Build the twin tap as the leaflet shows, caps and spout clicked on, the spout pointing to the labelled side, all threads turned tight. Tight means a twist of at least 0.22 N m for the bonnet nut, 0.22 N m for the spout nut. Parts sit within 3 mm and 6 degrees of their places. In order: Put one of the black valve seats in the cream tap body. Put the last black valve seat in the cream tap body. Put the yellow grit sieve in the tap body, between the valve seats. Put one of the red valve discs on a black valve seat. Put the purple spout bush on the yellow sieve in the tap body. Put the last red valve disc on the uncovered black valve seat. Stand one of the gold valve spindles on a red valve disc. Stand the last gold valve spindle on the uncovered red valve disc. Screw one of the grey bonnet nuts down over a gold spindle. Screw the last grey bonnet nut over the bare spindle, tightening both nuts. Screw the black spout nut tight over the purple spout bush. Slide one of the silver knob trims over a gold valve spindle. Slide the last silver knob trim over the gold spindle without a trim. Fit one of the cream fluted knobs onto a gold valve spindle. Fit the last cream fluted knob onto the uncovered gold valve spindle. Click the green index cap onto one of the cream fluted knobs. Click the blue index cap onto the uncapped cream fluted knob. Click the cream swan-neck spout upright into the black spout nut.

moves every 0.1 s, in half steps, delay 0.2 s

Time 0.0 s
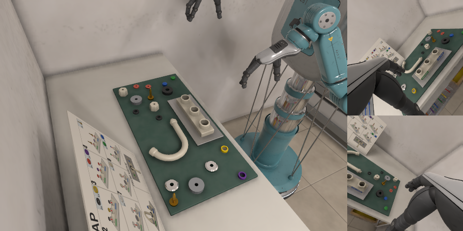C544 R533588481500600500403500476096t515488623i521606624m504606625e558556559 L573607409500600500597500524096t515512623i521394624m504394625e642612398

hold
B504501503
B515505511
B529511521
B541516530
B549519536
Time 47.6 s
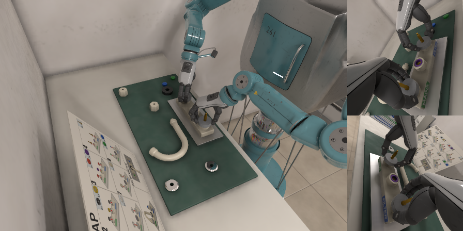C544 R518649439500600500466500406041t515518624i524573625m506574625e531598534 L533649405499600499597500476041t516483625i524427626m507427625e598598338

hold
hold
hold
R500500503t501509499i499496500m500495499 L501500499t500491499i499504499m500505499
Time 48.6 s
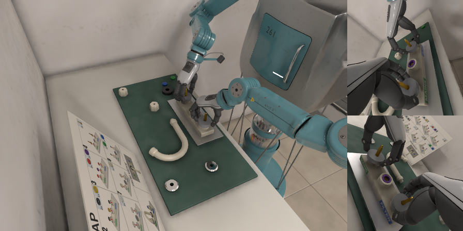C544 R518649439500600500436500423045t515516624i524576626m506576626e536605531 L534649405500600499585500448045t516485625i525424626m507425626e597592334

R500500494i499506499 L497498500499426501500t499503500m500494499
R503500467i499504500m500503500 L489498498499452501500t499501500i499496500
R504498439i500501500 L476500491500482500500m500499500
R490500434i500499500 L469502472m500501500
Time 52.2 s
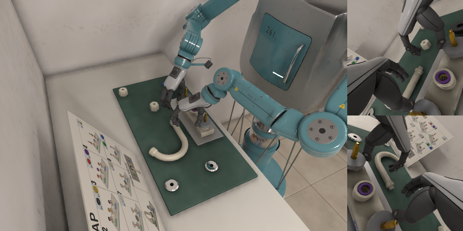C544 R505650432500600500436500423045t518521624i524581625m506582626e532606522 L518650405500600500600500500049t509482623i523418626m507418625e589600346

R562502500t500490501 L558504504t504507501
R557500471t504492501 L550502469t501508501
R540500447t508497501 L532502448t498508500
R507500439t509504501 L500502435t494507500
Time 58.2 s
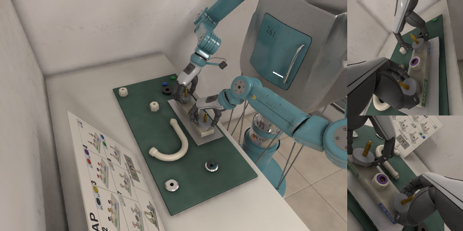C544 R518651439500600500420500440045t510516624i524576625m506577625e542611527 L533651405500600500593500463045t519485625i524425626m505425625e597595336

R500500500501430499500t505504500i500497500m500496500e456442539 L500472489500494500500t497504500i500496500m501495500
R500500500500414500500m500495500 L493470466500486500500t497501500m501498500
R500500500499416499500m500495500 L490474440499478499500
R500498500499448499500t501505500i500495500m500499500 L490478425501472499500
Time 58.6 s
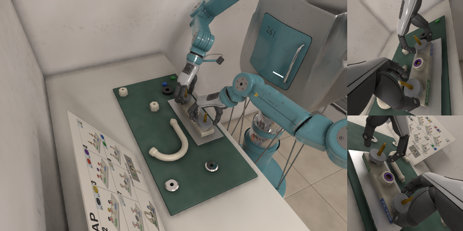C544 R518651439500600501445501416048t514515624i524578625m506578625e537605531 L533647403499600500594501465055t517489625i524419626m506419625e597593335

R499498501499480499500i499498500m500497499 L488486421500470500500
Rt500515498i499493499m500493498 L491498432500474500500e522486479
Rt501524494i498489498m500488496 L492506449500480500500
Rt501525493i499488497m500487496 L494508471
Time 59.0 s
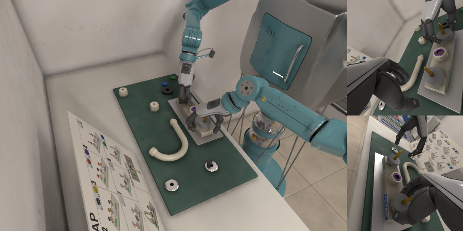C544 R518651439500600500475500403043t515518624i524575625m506576625e531597535 L531643388500600500599500485055t515488625i524419626m506419625e603590329

R500500500500508500500t501526493i499486497m500486496
R501500499500538500500
R500500497500572500500
R499500499500592500500
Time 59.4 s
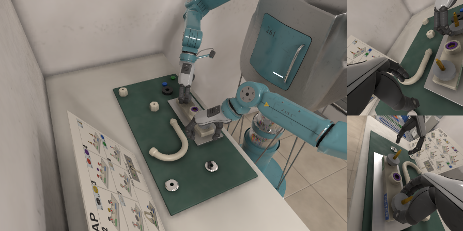C544 R518651439500600500469500405040t514520624i525574625m507575625e531597535 L530644383500600500600500491055t515488625i524419626m506419625e605589327

R496498502501592501500t509526494m498485496 L500500500
R494498503500560503500t513525494i496489498
hold
R501498499500504500500t515526494i496487498m500488497
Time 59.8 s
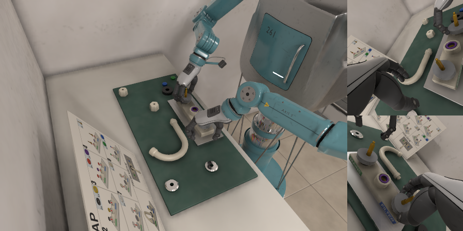C544 R518651439500600500421500439038t506520623i526573625m507574625e540610528 L530644383500600500600500491055t515488625i524419626m506419625e605589327

hold
Rt515526494i497486497m500489497
hold
Rt515526493 L501500499
hold
Rt516527493 L501500499
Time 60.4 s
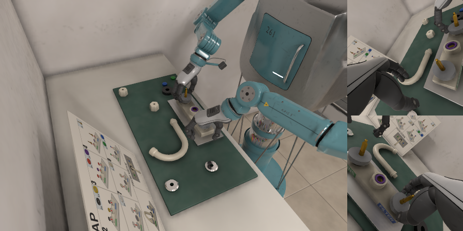C544 R517651440499600500418500442038t508520624i524574626m507572625e542611527 L530644383500600500600500491055t515488625i524419626m506419625e605589327

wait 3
Rt516527493m499491497 Li500499500m500501500
Lt500505501i498493501m499511495
Lt500514500i495484500m499529479
Lt500520499i494479499m500535460
Lt500519498i493483497m500525457
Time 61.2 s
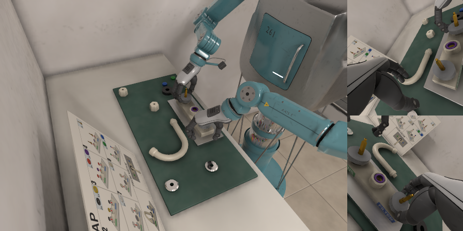C544 R517651440499600501418500443037t511520624i524574626m505570625e542611527 L530644383500600500600500491056t515491625i523415626m506425623e605589327

Lm501511473
hold
Rt516527492i498485496m500493497 Lm500500495
hold
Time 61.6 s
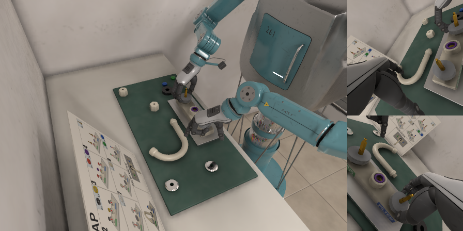C544 R517651440499600501418500443037t511520624i524574626m505570625e542611527 L530644383500600500600500491071t515511623i516395624m506457579e605589327

hold
R508498491499496499500t513520496i498489498m500495499 L494504489500494500500t500493502i500508502
R508498491499490499500t504507500i499496500m500498500 L488508478500490500500t500487502i500514502
Rt500499500i500500501m500501500 L480512468500488500500t500485500i500517497
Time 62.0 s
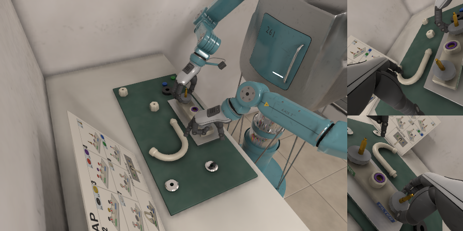C544 R517651440499600501418500442037t512520624i524575625m505570624e542611527 L530644383500600500600500492072t515512623i515395624m506456575e605589327

Rt500499500i500501500m500501500 L476514464500486500500t500489498i500512494
R507500493t501498500i500501500m500502500 L471516460500484500500t500492494i500510487
R504498496t501498500i500502500m500502500 L471518457500482500500t500491488i500508487
R500488503t502495500i500505500m501505500 L471518457500482500500t501490484i500504492
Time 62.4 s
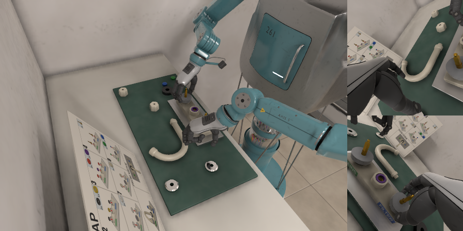C544 R517651440500600500421500439042t510517624i524576626m504573625e541611528 L526647376500600500600500501046t515496623i515414621m506456575e605589328

R491478513500502500500t503497500i500503500 L470518459499482501500t500495491i501503494
R469488540500510500500t503493500i500507500m502509500e492472533 L470518459499482501500t500497494i500500498
R450504563500516500500t503496500i500504500m501507500 L470518459500482500500t499497500i500504499m500500498
R440520578500520500500m501505500 L470518459500482500500t500499498i500500499m500500499
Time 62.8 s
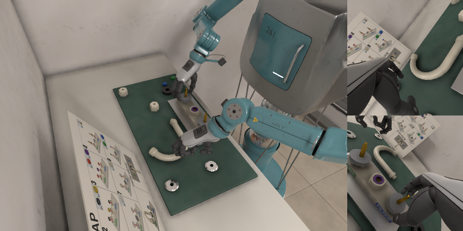C544 R516648441500600500420500440050t513514624i524580626m505578625e540610528 L519651367500600500599500515033t516486610i516421609m506456575e604591329

R438528579500520500500 L470520459500482500500t500499498
R446532567500520500500 L470520459499482501500
R460532553500516500500 L471520460499482501500e482502511
R479522529 L473522462500482500500
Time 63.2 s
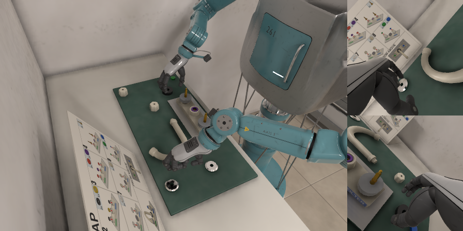C544 R503652457500600500412500453058t515510624i524584626m506583625e541602540 L513655358501600500596499528031t516484608i516422608m506456574e601592331

R492508512 L474520466500484500500
L480520471499486501500
L486518479499490501500
L493512490
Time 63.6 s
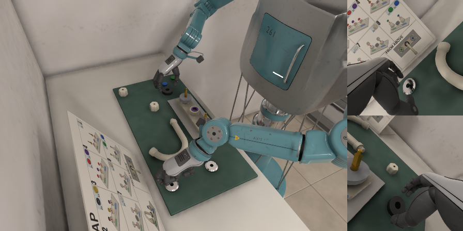C544 R499656463500600500410500457058t515510624i524584626m506584625e542599544 L507659350500600500592500540031t516484607i516421608m506456574e597593334

R501500499500502500500 L497504497500498500500
hold
hold
hold
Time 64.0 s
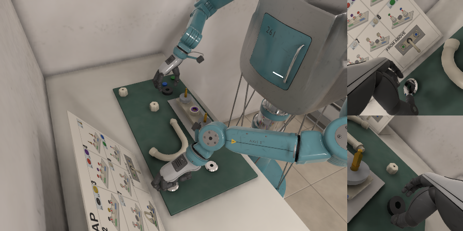C544 R500656463500600500409500458058t515510624i524584626m506584625e542600544 L506662348500600500590500543031t516484607i516421608m506456574e595594336

hold
R499510499500498500500 L499502501
R499522499 L497506503500502500500
R500524500 L497512503
R500520500t500504500i500499499m500497500 L499516501
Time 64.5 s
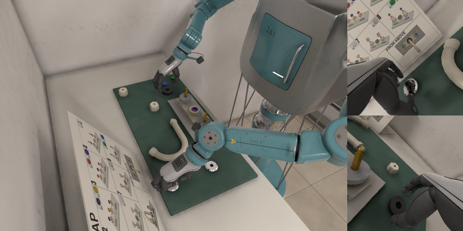C544 R499657463500600500410500457058t515510624i524584626m506584625e543600543 L505662348500600500590500543031t516484607i516421608m506456574e595594336

R500512500t500506500i500496499m500495500 L499518501
R499506501i500496500 L499516501t500498500i500503500
Rt500505500i500495500m500495500 L500512500t501495500i501505500
Rt500504500i500495500m500495500
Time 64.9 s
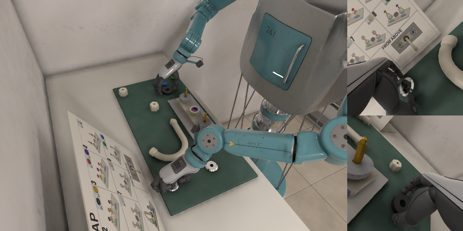C544 R499661463500600500410500457052t515514624i524581625m506580625e544602543 L505665349500600500591500542031t516484607i516421608m506456574e594595338

Rt500504500i500495500m500495500 Lt501496500i501505500
Rt500499500i500495500m500499500 Lt500496499i500505500
Ri500495500m500501500 Li500505500
R500498500t500502500i501500500m500499500 Lt500501500i500501500
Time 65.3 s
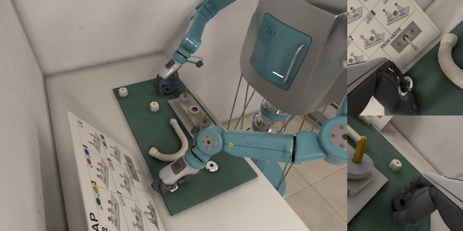C544 R499661463500600500410500457044t515517624i524576625m506576625e544602543 L505666348500600500591500542024t516480607i517426608m506456574e594596338

R501488499500498500500t501508499i500499500m500497499 Lt500499500i500503499m500500499
R501476499500494500500t501513499i500498500m500494499 Lt501497499i501505498m501500497
R503458494500488500500i499496499 L503496503t500495499
R507440487500480500500i499494499m500494499 L503486506500502500500t501494499i501506499m500500497
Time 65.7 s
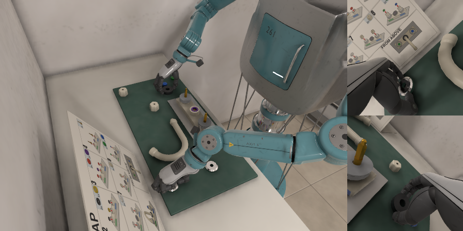C544 R500660463500600500410500457044t515517624i524575625m506576625e543601543 L505666348500600500591500542024t516480607i517427607m506456574e594596338

R516424474500472500500t500510498m500493498e469466504 L505476515500508500500m500500497
R527418459500468500500e466472493 L511472529500514500500m500500497
R536422446500466500500 L516466550500520500500m500500497
R544432434501464499500 L520462567500526500500t500494498i501506498m500500497
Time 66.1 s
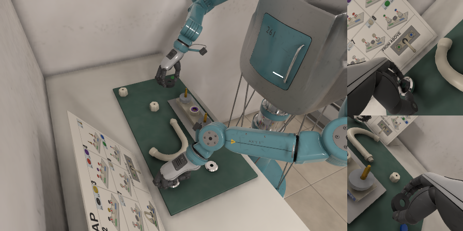C544 R502646458500600500418500442041t515518625i524575625m507575625e539596545 L506663351500600500592500539022t517479607i517428607m506456569e595595337

R548444427501464499500 L525462577500528500500e504486487
R550456421500464500500 L525466577501528499500m500500497
R554472417500464500500 L521480568501524499500
R554492414500464500500 L517490556500520500500
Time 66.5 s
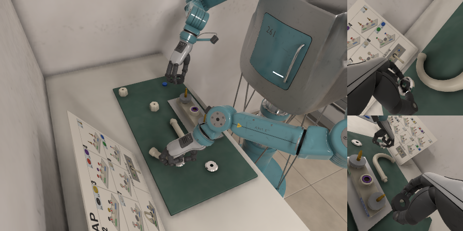C544 R511632444500600500436500423041t515518624i524574625m507575625e532596537 L511655365500600499598501521022t517479607i517428607m506456566e597593334

R552520420499466499500 L511498532500512500500m500499498
R545546430499466499500
R531562455499470499500
R516564477500474500500
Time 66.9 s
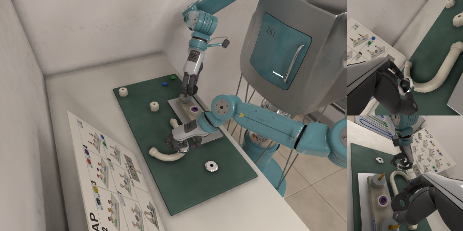C544 R523633427500600500459500409041t515518624i524574625m507575625e528602521 L514653375500600500600500509022t517479607i517428607m506455563e597592334

R507542493
R501514499499496499500
hold
hold
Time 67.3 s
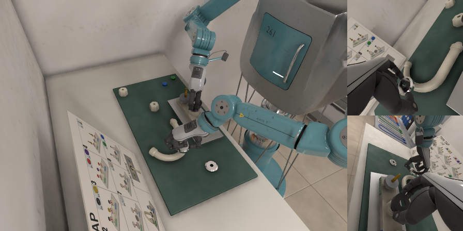C544 R526643422500600501473501404041t515518624i524574625m507575625e529606517 L514653375500600500600500509023t517479607i517428607m506455563e597592334

R497512500499500501500t502513498i499494499
R497524500t502516497i499493499m500492498
R500526500t502517497
R500520500t501517497i499492499
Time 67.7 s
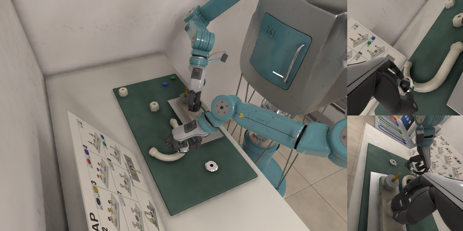C544 R526645422500600500473500404041t515518624i524574625m507575625e530606517 L514653375500600500600500509023t517479607i517428607m506455563e597592334

R500514500
R500512500
hold
R500504500500506500500
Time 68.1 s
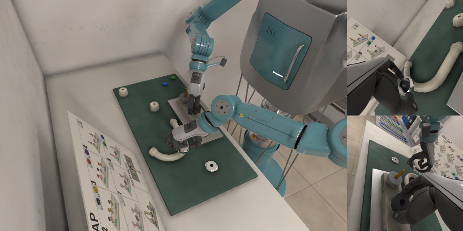C544 R526649422500600500473500404041t516518624i524574625m507574625e531607518 L514653375500600500600500509023t517479607i517428607m506455563e597592334

R499504499500530500500
R499504499500558500500e533536479
R500502500500574500500
R500502500500578500500
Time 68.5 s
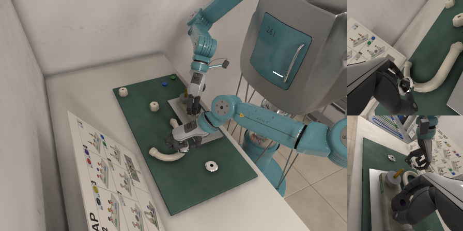C544 R526649422500600499459499409041t515518624i524574625m507574625e533609517 L514653375500600500600500509023t517479607i517428607m506455563e597592334

R499502499500578500500
R500502500500572500500
R500502500501546501500
R500502500501518501500
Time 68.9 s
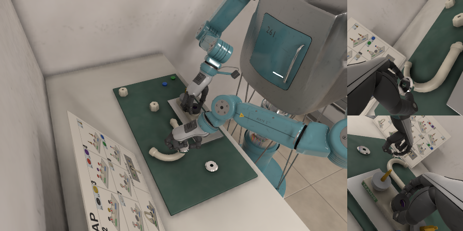C544 R526649422500600499418499443041t514518624i524573625m507574625e543618509 L514653375500600500600500509023t517479607i517428607m506455563e597593334

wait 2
R500500500t502513498i499495499m500494499
R500498500t501504500i500498500m500498500
Rt500499500i500501500m500501500
R500498500500494500500t500499500i500501500
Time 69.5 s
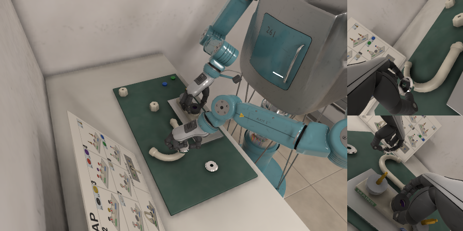C544 R526649422499600500411499455041t514518624i524574625m507574625e547621504 L514653375500600500600500509023t517479607i517428607m506455563e597592334

R500500500501454499500t500498500i500502500m500502500e465474538
R501500496501420499500t500498500i500502500m500502500
R502498472499438499500t500495500i500506500m500505500
R502500442
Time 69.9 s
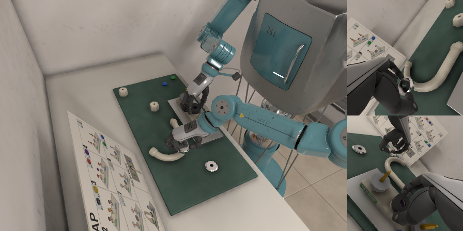C544 R526649422499600501422500437046t514515624i524576626m507576625e544619507 L514653375500600500600500509023t517479607i517428607m506455563e597592334

R491500432t501499500
R471498443499500501500t501506500
R449498473t499508500
R439500501t498508500
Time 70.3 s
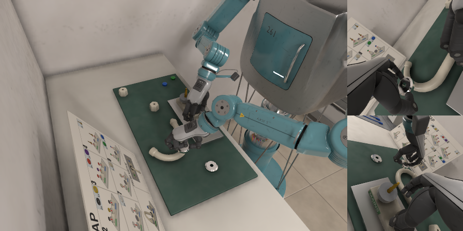C544 R526649413500600500436500423060t516506624i524581626m507581625e539616503 L514653375500600500600500509023t517479607i517428607m506455563e597592334

R443502532t494505500
R460502553t492500500e481482553
R493504561t493495500e494488560
R522504553t496492500
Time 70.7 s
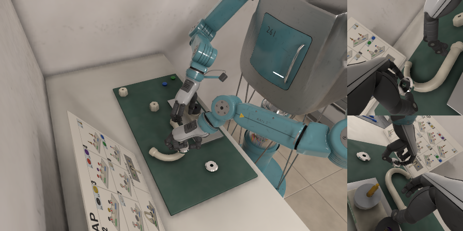C544 R515649412500600499436499424046t518520624i524581626m507581625e536614502 L514653375500600500600500509023t517479607i517428607m506455563e597592334

R548502528t499492500
R559502500t501492500
R555500469t505494500
R537500447t509499501
